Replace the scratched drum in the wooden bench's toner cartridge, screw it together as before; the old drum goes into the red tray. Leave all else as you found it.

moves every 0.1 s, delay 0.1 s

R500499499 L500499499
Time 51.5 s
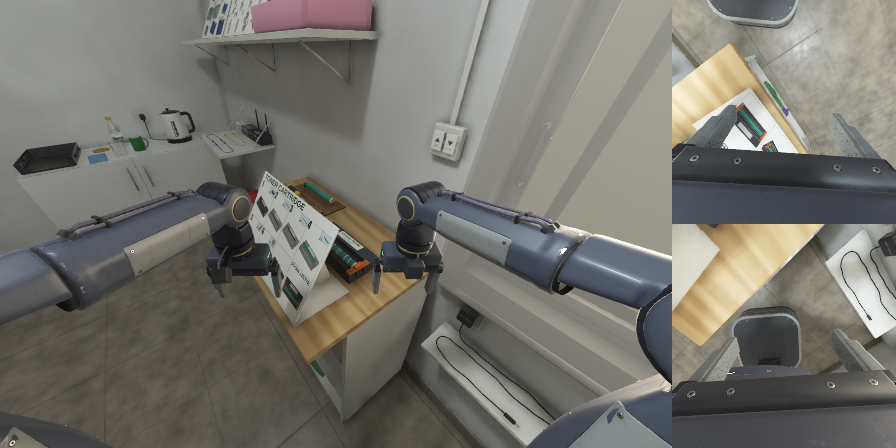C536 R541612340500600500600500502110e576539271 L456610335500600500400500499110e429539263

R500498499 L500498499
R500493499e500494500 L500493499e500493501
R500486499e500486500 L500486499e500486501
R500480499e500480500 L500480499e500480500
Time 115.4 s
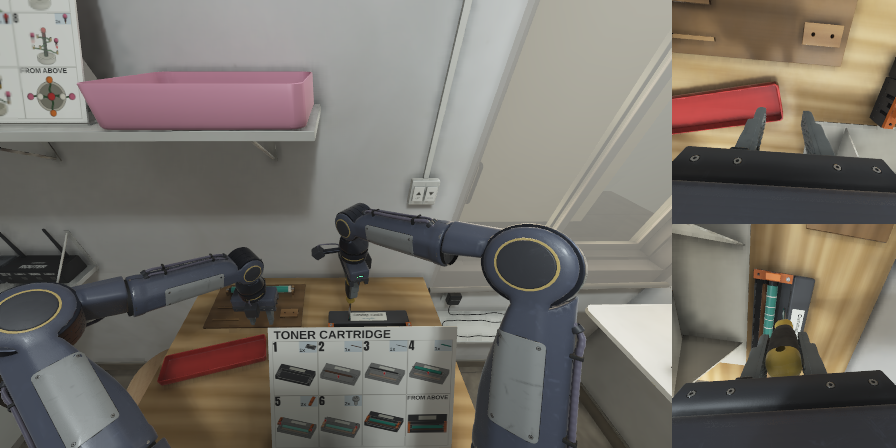C536 R516635358500600500494500600032e565552301 L450661349500600500600500502042e397578296

R521500498500550500500
R516499499500539499500
R511499499500528500500
R510499499500525500500
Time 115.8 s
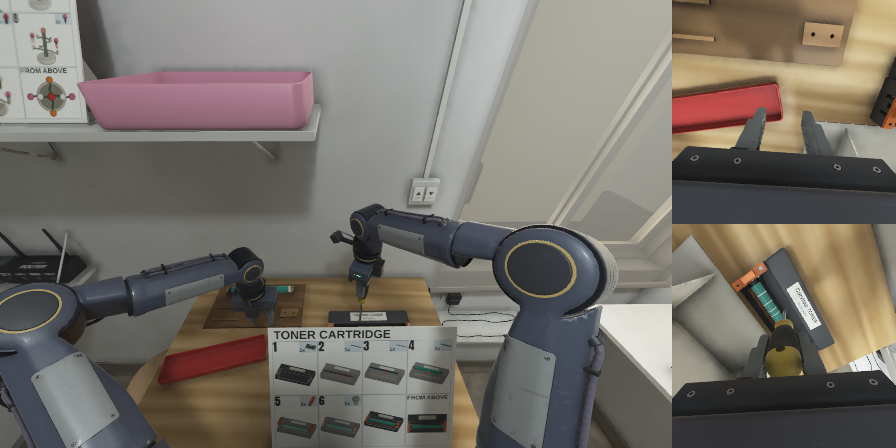C536 R523635358500600500552500586032e566549297 L450661349500600500600500502042e398578296

R513499499500529500500
R517499499500539500500
R520499499500549500500
R522500499500554500500
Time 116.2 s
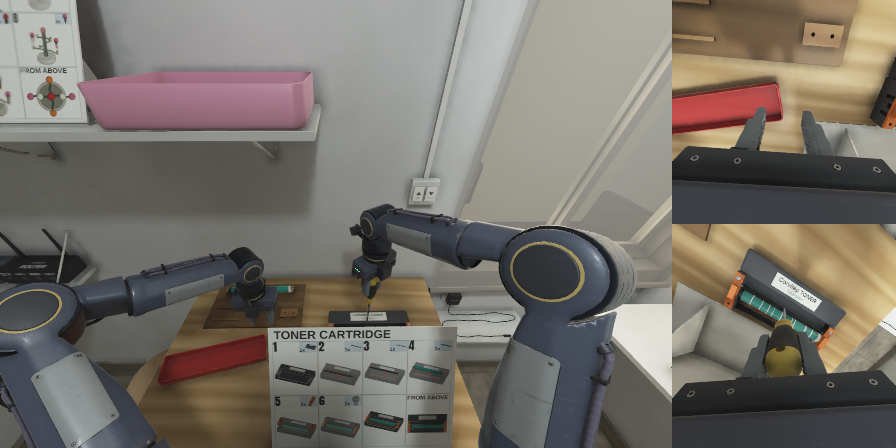C536 R530635358500600500590500544032e566547294 L450661349500600500600500502042e397578296

R522500499500554500500
R519499499500546500500
R516499499500537500500
R512499499500528499500
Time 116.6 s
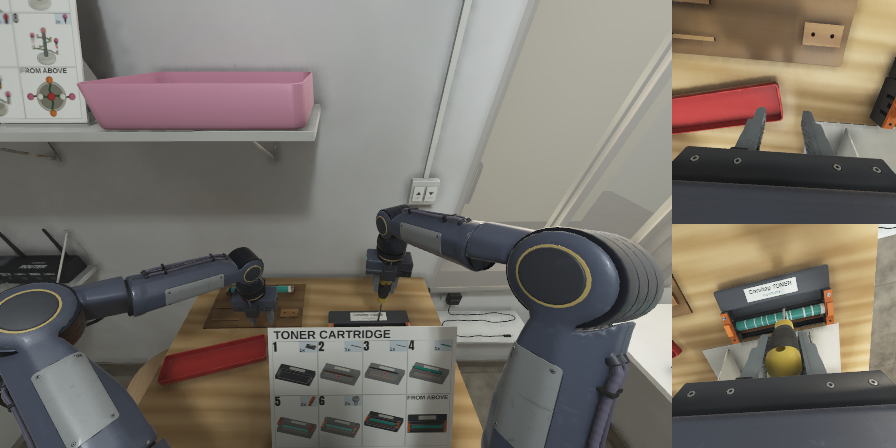C536 R538635358500600500597500476032e565545291 L450661350500600500600500502042e397578296

R510499499500524499500
R513499499500531500500
R517500498501541500500
R521499498501549500500
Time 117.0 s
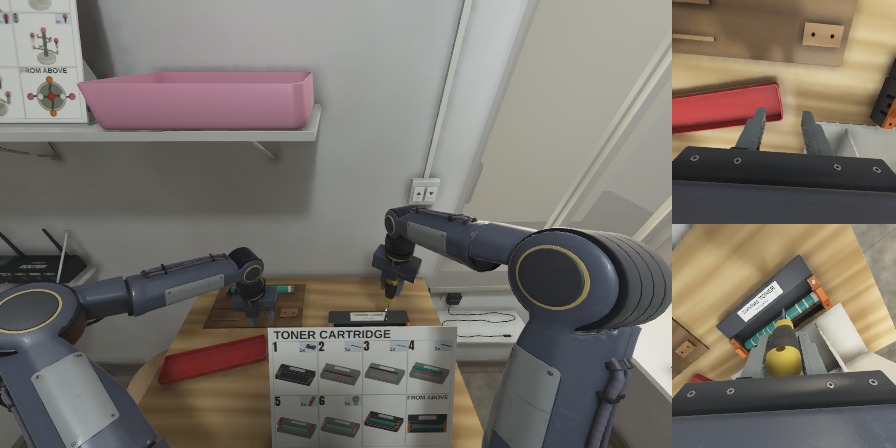C536 R543635358500600500575500434032e564544289 L450661349500600500600500502042e397578296

R520499499500550500500
R513499500500532500500
R505499499500512500500
hold
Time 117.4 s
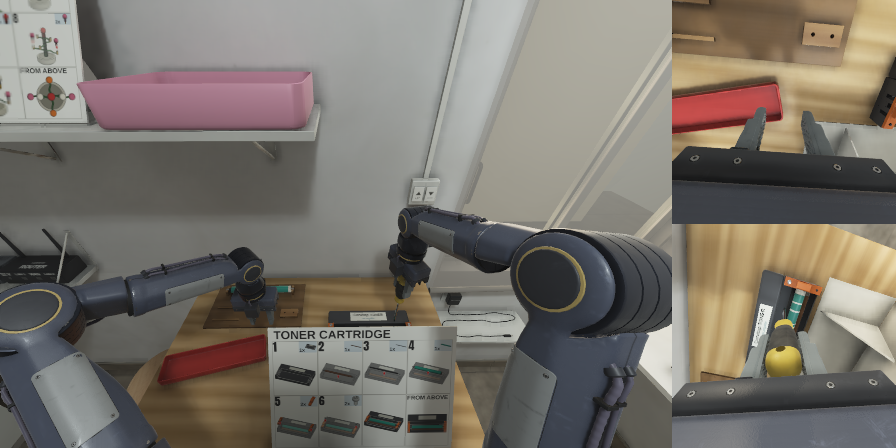C536 R549635358500600500536500407032e564543288 L450661349500600500600500502042e397578296

hold
R510500499500523500500
R519500499500547500500
R522499499500555500500e499499499
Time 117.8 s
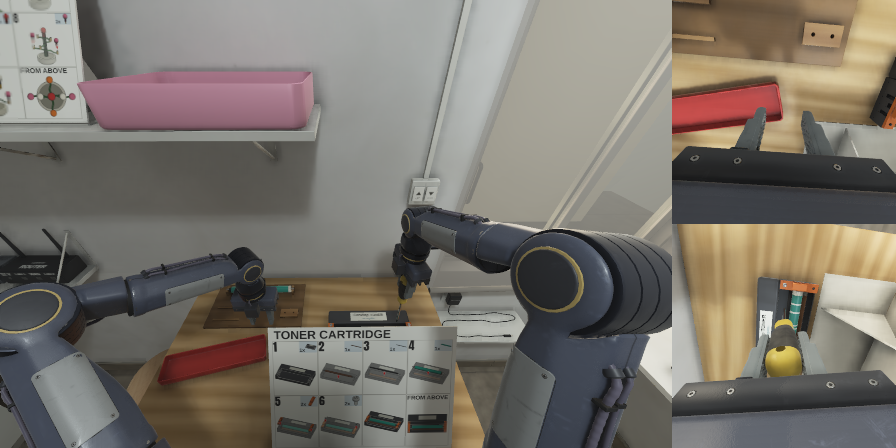C536 R553635358500600499503499400032e563543288 L450661349500600500600500502042e397578296

R522499499501554500500
R520500499501546500500
R516500499500538500500
R509504499500523499500
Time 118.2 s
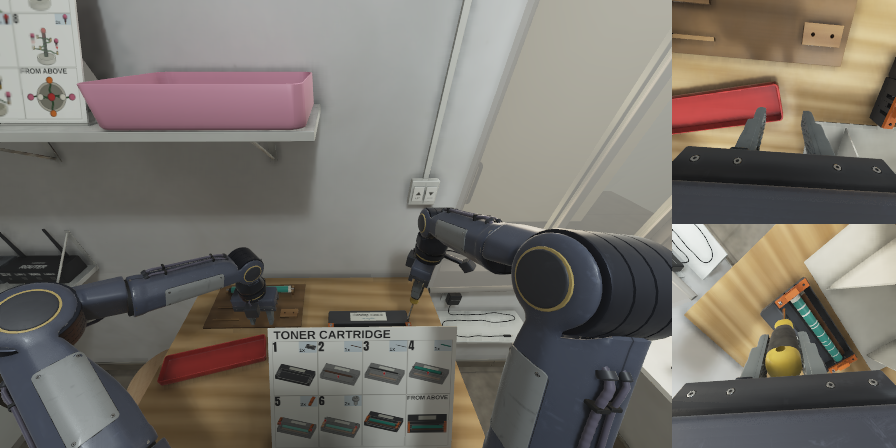C536 R561635358500600500438500422032e562543287 L450661350500600500600500502042e397578296

R504507499500511499500
R502506499500504500500
hold
hold
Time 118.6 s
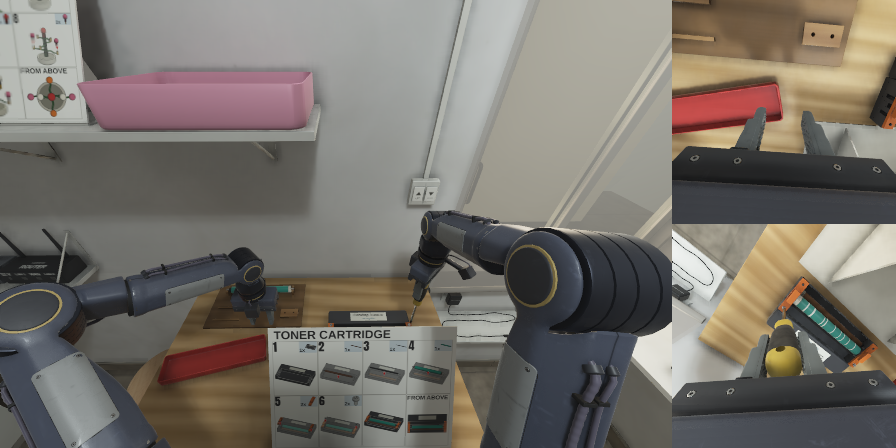C536 R562638358500600500430500429032e561543288 L450661349500600500600500502042e397578296

hold
R499501500500486500500
R498503501500472500500
R499502501500467500500
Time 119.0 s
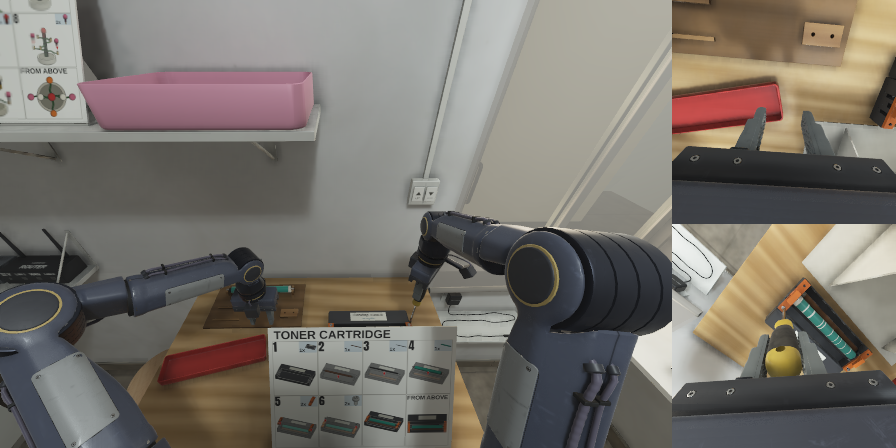C536 R562639359500600500445500416032e563544289 L450661350500600500600500502042e397578296

R500500500500469500500
R501501499500479500500
R500503499500489500500
R500505499500490500500
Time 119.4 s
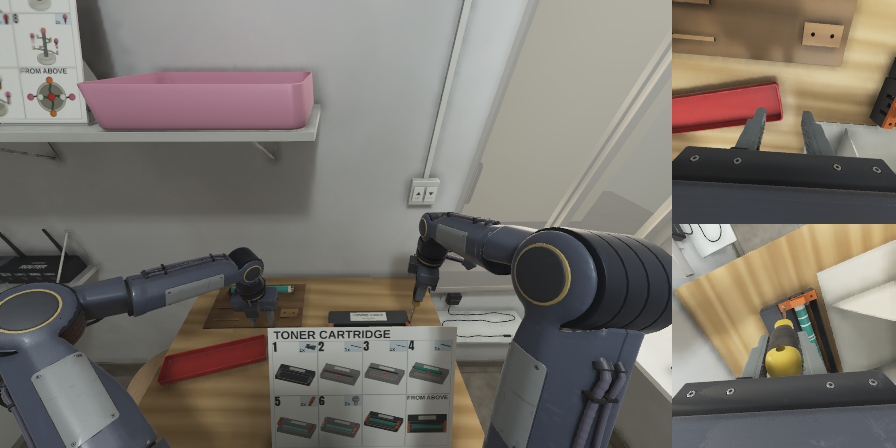C536 R562640359500600500475500403032e565544290 L450661350500600500600500502042e397578296

R500506499500484500500
R500504498500470500500
R500501498500456501500
R501501498500450501500
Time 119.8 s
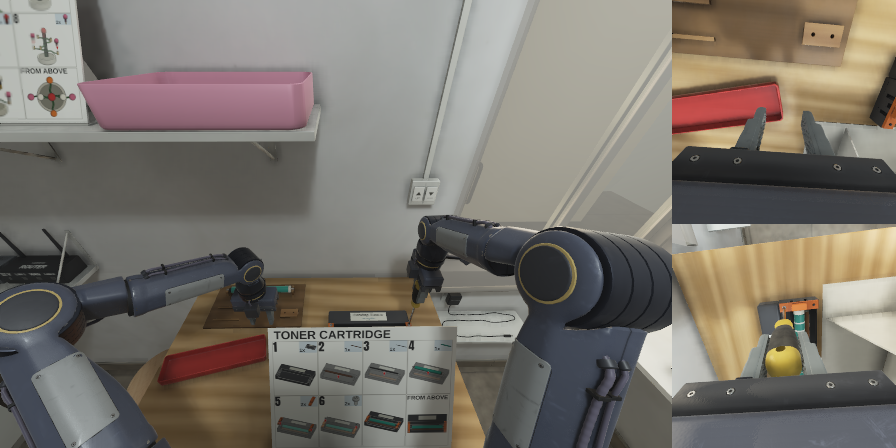C536 R562641359500600500518500402032e567545290 L450661350500600500600500502042e397578296

R500501498499448500500
R500501498499449500500
R500500498499452500500
R501497498500473500500
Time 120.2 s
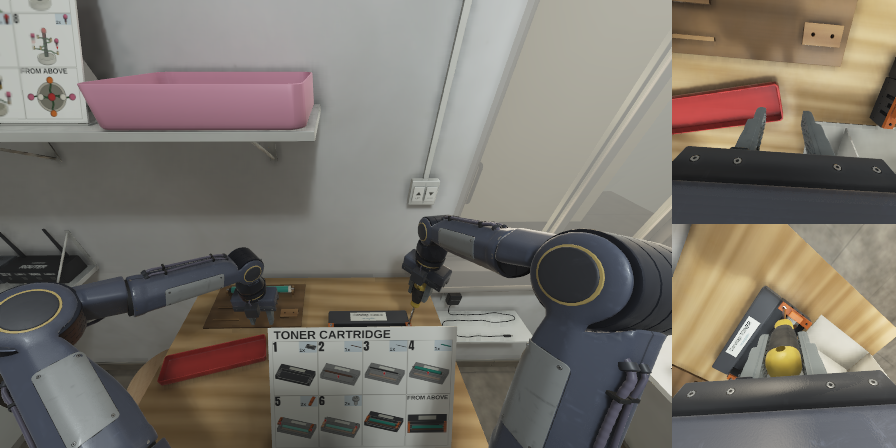C536 R561641359501600500580500439032e572546290 L450661350500600500600500502042e397578296

R501493498500497500500
R500493499499524500500
R500496500499543500500
R500499500500550500500
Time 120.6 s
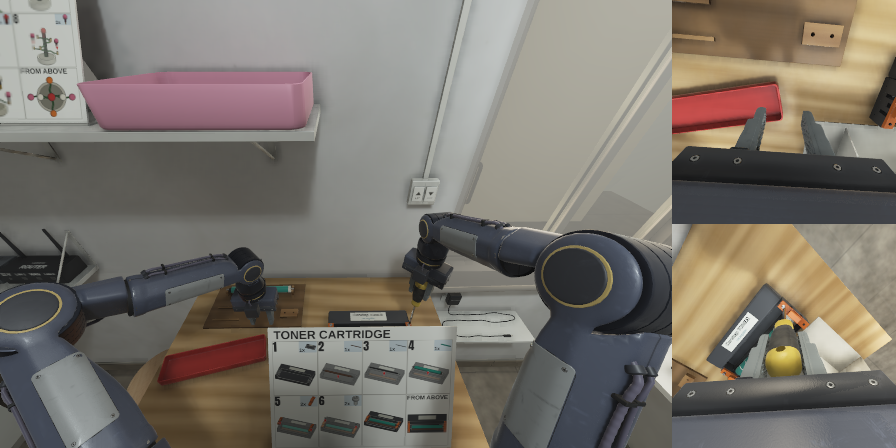C536 R561639359500600499561499420032e570545289 L450661350500600500600500502042e397578296

R500499499501552500500
R501499499501553500500
R501499499500552500500
R500499499500552500500
